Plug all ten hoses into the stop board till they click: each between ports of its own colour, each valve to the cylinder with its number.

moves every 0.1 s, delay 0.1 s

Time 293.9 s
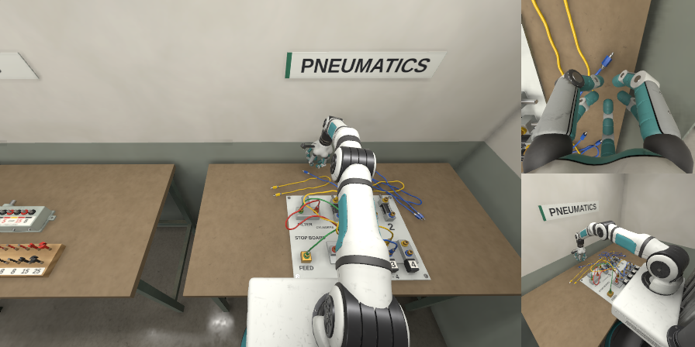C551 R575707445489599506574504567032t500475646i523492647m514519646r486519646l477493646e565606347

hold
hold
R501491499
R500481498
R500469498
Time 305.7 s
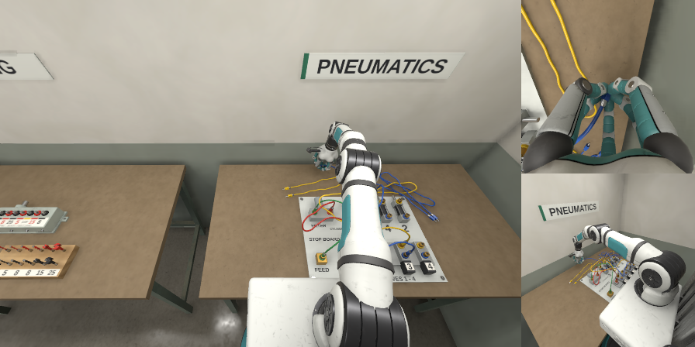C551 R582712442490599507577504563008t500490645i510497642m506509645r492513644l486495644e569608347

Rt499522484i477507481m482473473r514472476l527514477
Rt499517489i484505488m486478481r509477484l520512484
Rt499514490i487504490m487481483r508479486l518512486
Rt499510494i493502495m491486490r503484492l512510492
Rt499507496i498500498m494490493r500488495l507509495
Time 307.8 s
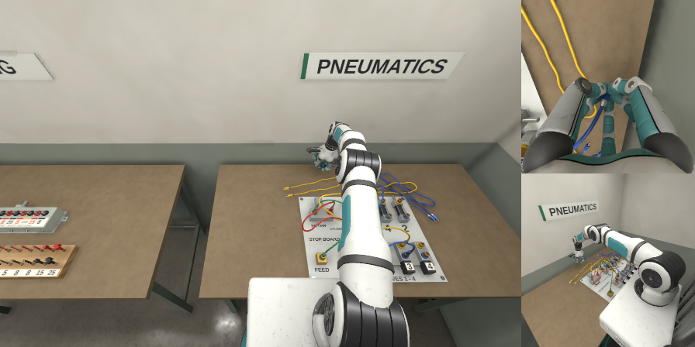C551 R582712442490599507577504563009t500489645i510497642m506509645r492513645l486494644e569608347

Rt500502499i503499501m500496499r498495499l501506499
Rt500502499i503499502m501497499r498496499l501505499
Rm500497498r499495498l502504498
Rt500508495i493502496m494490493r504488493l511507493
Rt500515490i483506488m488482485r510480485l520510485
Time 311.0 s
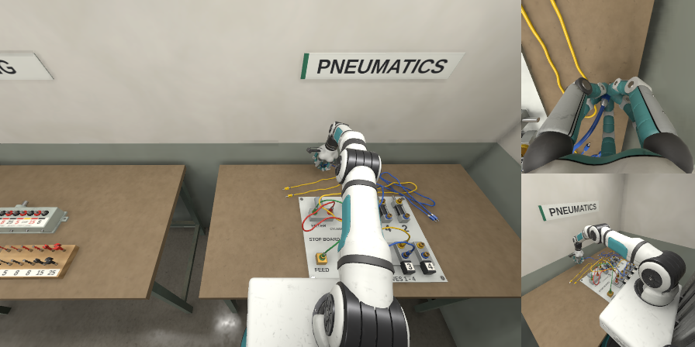C551 R582712442490599507577504563007t500490644i509497641m506508644r492513644l486495644e569608347

Rt500506496i497501498m496491495r501488494l508508495
Rt500505497i499500500m498494497r499490496l505507496
Rt500503498i502500501m499496498r498492497l503506497
Rt500502499i503499502m499497499r498494498l502506498
Ri504499502m500498499r499495498l501505498
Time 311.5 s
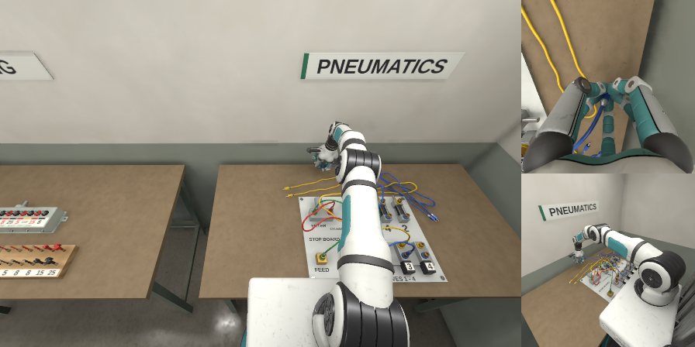C551 R582712442490599507577504563010t500489645i510497642m507509645r491513645l485494645e569608347

Ri502499501r500495498l502505498
Rt500508496i494502497m494491494r505488494l510507494
Rt500515491i485505490m489484487r510481487l520510487
Rt500517489i482506487m487481484r512478483l523511484
Rl521511484
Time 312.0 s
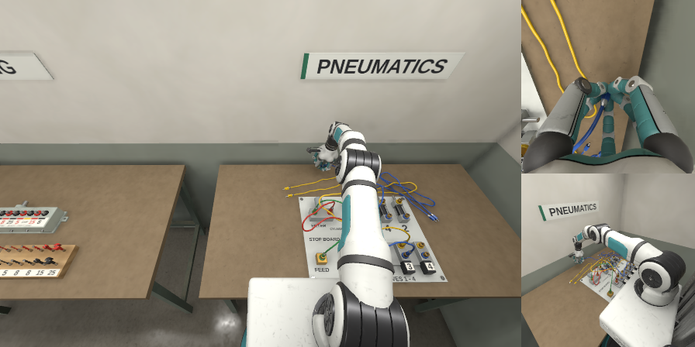C551 R582712442490599507577504563009t500489645i510497642m507508645r492513645l486495645e569608347

Ri484505488m486481483r510478483l521511484
Rt500517489m486480483r510477483
Rt500517488i483506487m486480482r511477482l522511483
Rm485479482r511476482
R501498498t500519486i480506484m484477479r512474479l525512480
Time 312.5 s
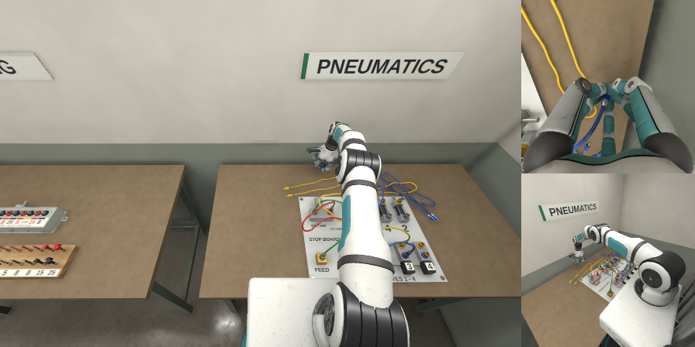C551 R582712442490599507577504563008t500490644i509497641m506508645r493513644l486495644e569608347

R505492497t500527478i472509473m478470466r518467467l534515468
R510484495t500528476i470510470m478469463r519466464l535516465
R518473491m477468462r519465463l535516464
R525463488i470510470
R530457486500503501500t501529475i468510467m477467459r520464460l536516462
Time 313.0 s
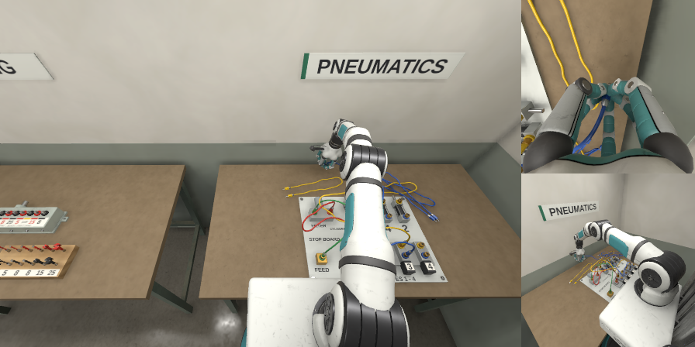C551 R587705440490599507577504563007t500491644i508498641m506508644r493513644l487495644e571601345

R531456485499507502500
R533457484498512502500
R535459482497516503500t501531471i466511462m475465454r521462455l538517457
R536463479497520505500t501531472
R538467476497522505500t501531472
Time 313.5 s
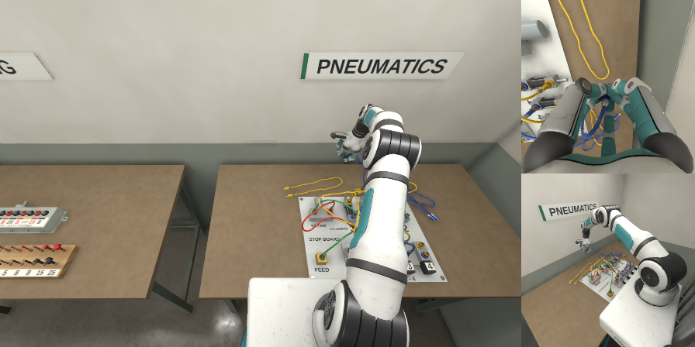C551 R605682432487599507587508549006t500491644i508498640m506508644r493512644l487495643e579585338

R541472473496523505500t501531472l538517458
R542476471495525506500
R542480470494527507500
R542482469494528507500t501531472i466511460m476465454
R542483467493528506500
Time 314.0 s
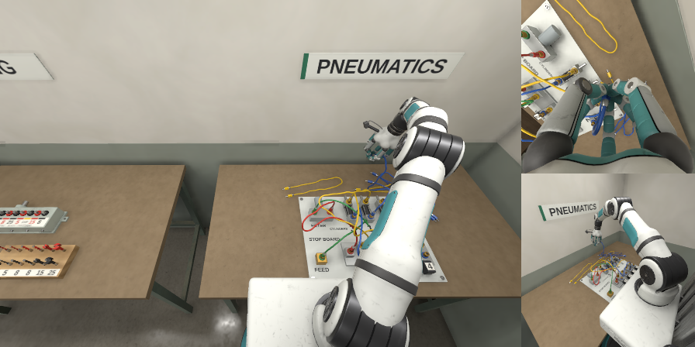C550 R629667416478597507597522498006t500491644i508498640m506508644r493512644l487495643e593577327

R540483465492529506500
R533485460491530507500
R526487454491530507500
R514490449490530507500t501531472r520461455
R502494446489530508500
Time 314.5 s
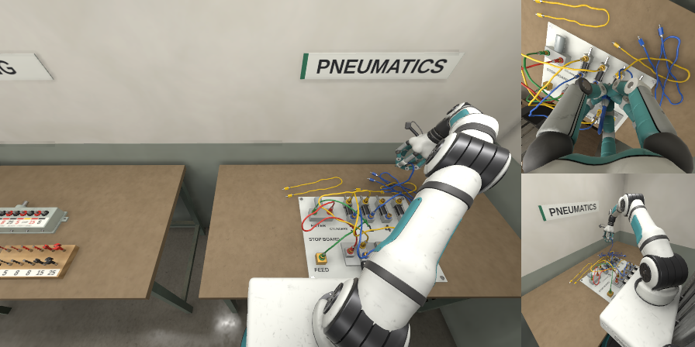C551 R647660397470595507580529447006t500491644i508498640m506508644r493513644l487495643e601573319

R492498446489530507500t500531471i467511463m475465451r524464455l540514456
R486500446488529507500
R483501446488528507500
R482502447488527507500
R480504448487526507500
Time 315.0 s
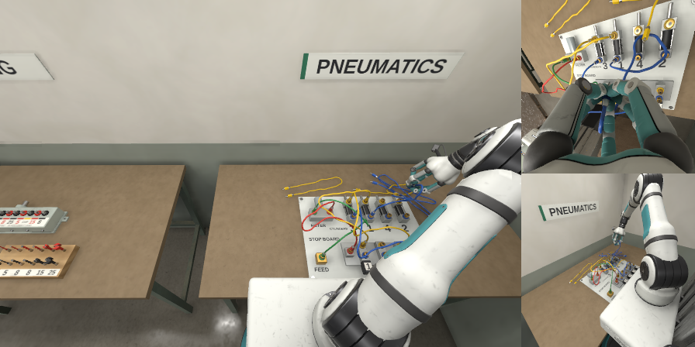C550 R643659368461592508533522408006t500491644i508498640m506508644r494513644l488495643e599556304

R477507450487525507500
R473511454488523507500
R469515458488522506500
R465520463488520506500
R463524468489518505500t500529475i469510469m476467458r521466462l536514463
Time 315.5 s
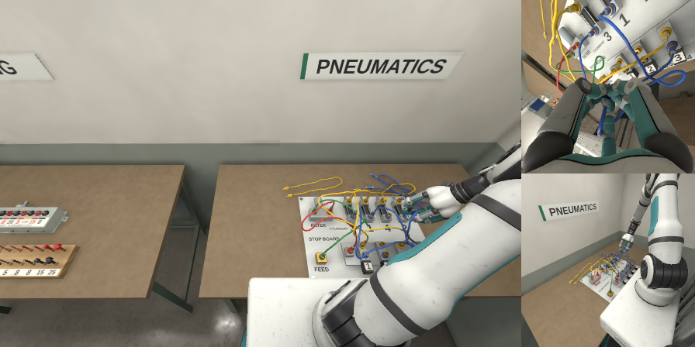C550 R630665342453588508484500401006t500491644i508498640m506508644r494513644l488495643e594546292

R465531474490516505500t500526479i473509474m478469464r519469467l533513469
R469538479492513504500t500529475i469510469m476467458r521466462l537514463
R477544484495508502500t500526479i473509474m477469464r519469467l534513468
R485546490498503501500t500529475i469510469m476467458r521466462l537514463
R491542494t500532471i467511463m474465451r523464455l539515457
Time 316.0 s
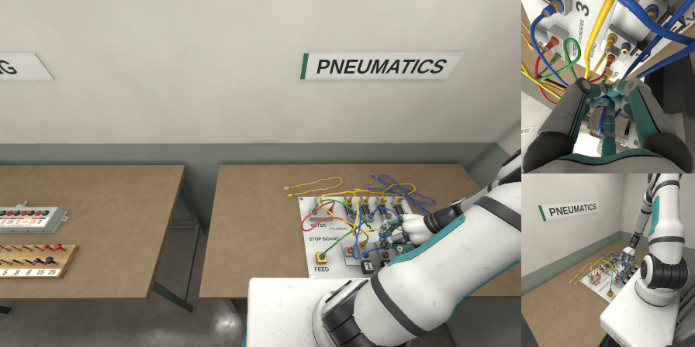C550 R612684329448585507459482411006t500491644i508498640m506508644r494513644l488495643e597547292

R496535497
R498524498
R499515499t500529475i470510469m476467458r521466462l536514463
R499507499t500524481i474508477m479471467r518470470l532512471
Rt500523483i476507479m480472470r517472473l530511474
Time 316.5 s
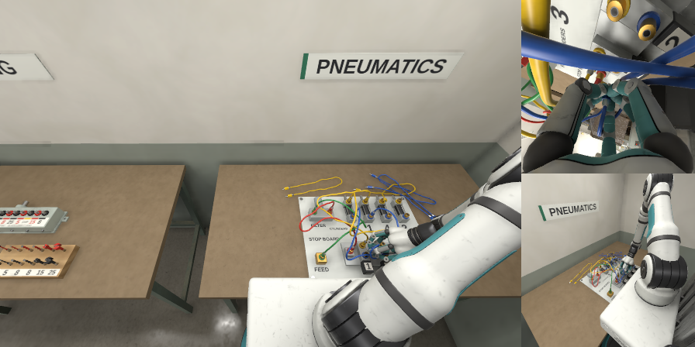C550 R610701327447585507459482411006t500491644i508498640m506508644r494513644l488495643e605557298

hold
hold
hold
hold
hold
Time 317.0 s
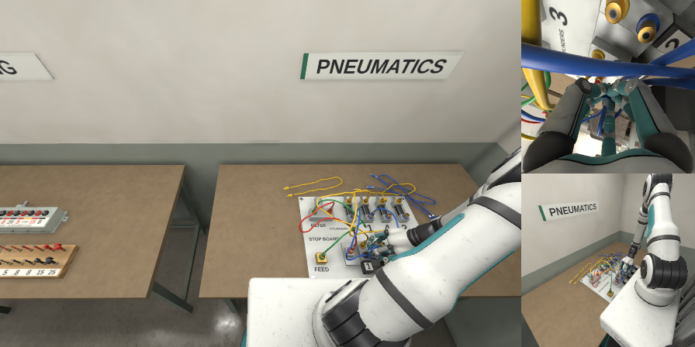C550 R610702327448585507459482411007t500490644i508498640m506508645r494513644l488494643e605557298

R499500500
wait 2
R499504499500500499500
R499507499500500497500
R499508499
R499508499
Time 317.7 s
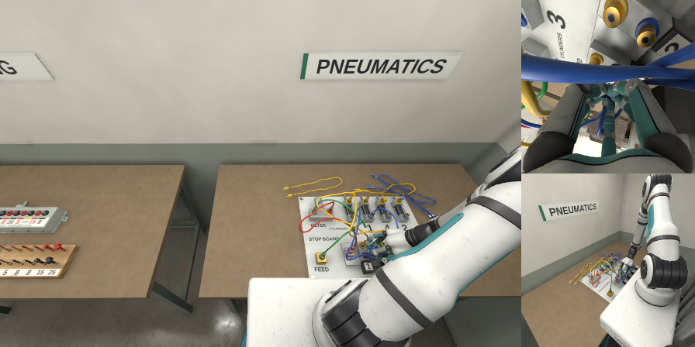C550 R610704327450586507458483411007t500490644i508498640m506508645r494513644l488494643e606558299

R499507499
R499506499
R499505500
R499504500
R499505499t500525480i474508476m478470466r518470470l532512471
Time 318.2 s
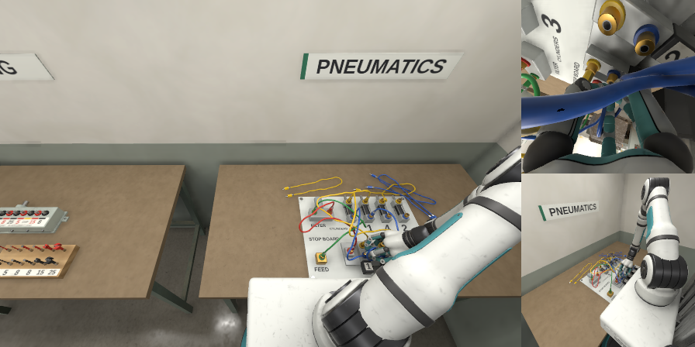C550 R610708327450586507458483411007t500491644i508498640m506508644r494513644l488495643e607561300

R498506500t500528476i471509471m476468460r520467464l535514465
R498506500t500531472i468510466m475466454r522465458l538515459
Rt500532471i467511464m474464451r523464456l539515457
hold
hold
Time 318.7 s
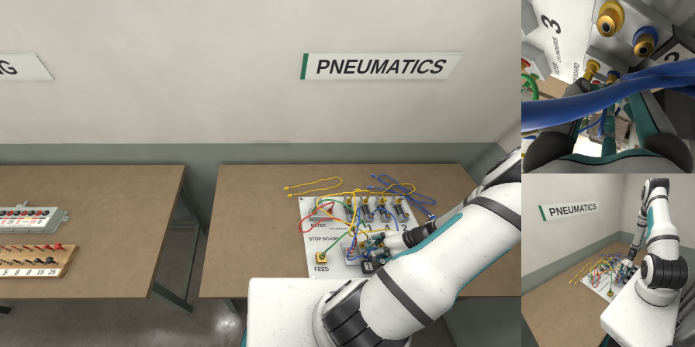C550 R610708327450586507458483411006t500491643i507498640m506508644r495513643l488495643e608561300

R497500500
R497496500
R497495500
R497497499t500528476i471509470m476467459r520466463l535514465
R498502499t500523482i476508478m479471468r517471472l530512473
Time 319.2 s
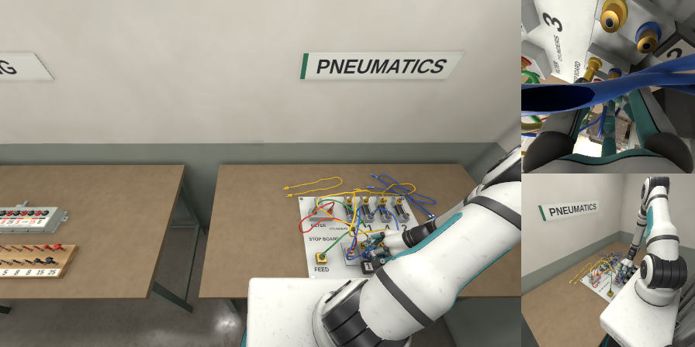C550 R609707327450586507458483411006t500491644i507498640m506508644r495513643l488495643e607560300

R499505499i476507480m480472470r517471474l530512475
R499506500r517471473
R498507500t500525481i475508477m478470467r518470470l532512472
R498507500t500528477i471509472m476468461r520467465l535514466
Rt500531473i468510466m475465454r522464458l538515460
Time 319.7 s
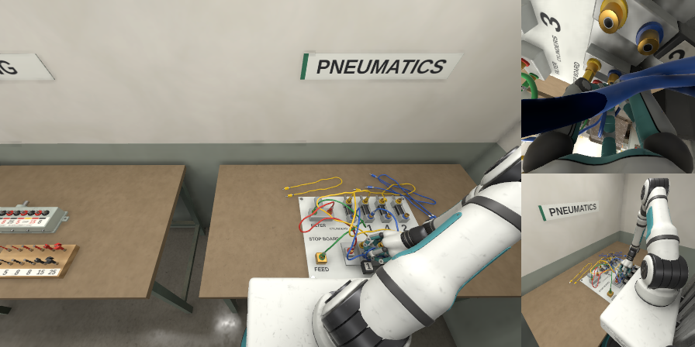C550 R609709327450586507458483411006t500491644i507498640m506508644r495513644l488494643e608561301

R500503499t500532471i467511464m474464451r523463456l539515457
hold
hold
R499506499
R498509499
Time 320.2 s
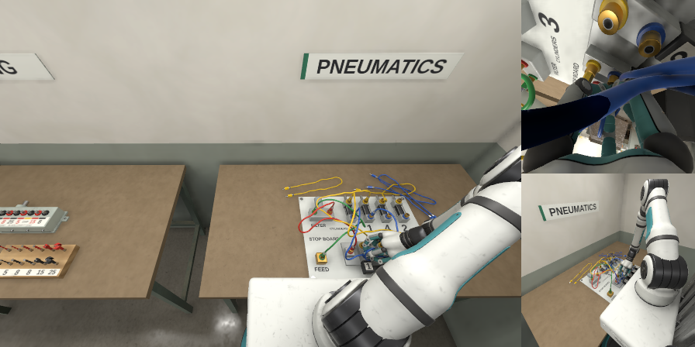C550 R609709327450586507458483411006t500491644i507498640m505508644r495513644l488494643e608561301

R497512500
R497514500
R497516500i468510464m476465454l539516457
R496517500
R496518500
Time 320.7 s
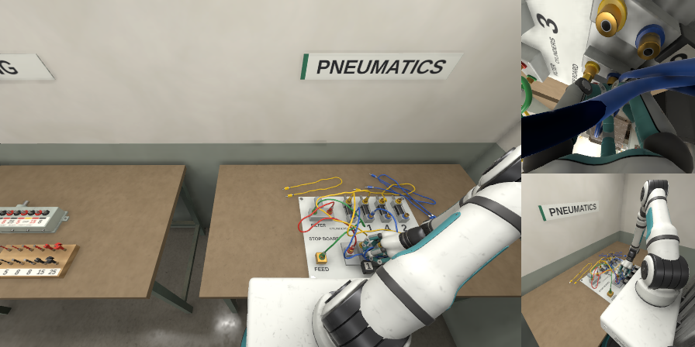C550 R609710328450586507458483411005t500491644i506499639m503508642r492512644l488492643e609562302

R495519501
hold
hold
hold
R496511500
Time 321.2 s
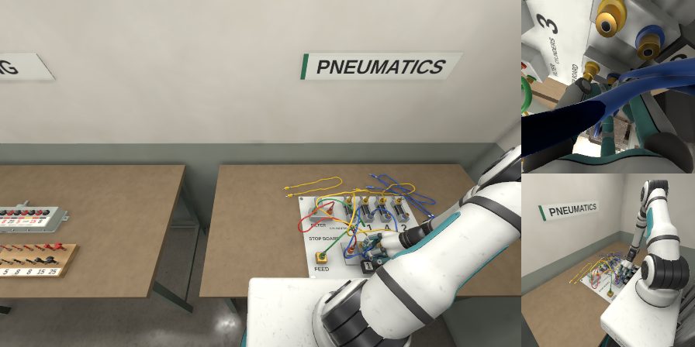C550 R609710328450586507458483411005t500491644i505499639m502508642r492511644l488492643e609563303

R498505500
R498501499m478465456l538521457
R499499499
hold
hold
